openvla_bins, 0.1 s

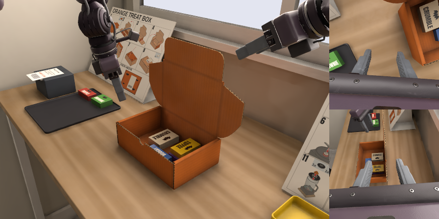R 169 -116 573, -52 21 83, 77 -31 56, 46. L -128 -50 860, 24 83 51, 23 46 -86, 50. Base. Camera 471, 0 -88 -47

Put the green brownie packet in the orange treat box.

128 128 128 128 128 128 107 116 121 144 128 156 143 116 128 128 128
